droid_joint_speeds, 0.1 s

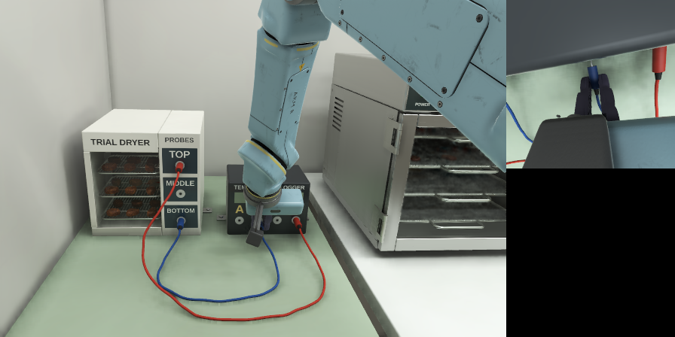R joints -21 59 -9 94 -25 2 41, 677 142 44, 45 0 -89, 0 -100 0, 11. Torso joints 532. Camera -14 233 396, 94 -10 -32, -10 -99 4

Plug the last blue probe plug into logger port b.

[0.03, 0.02, 0.03, -0.07, -0.02, 0.06, -0.03, 1.00, 0.000]
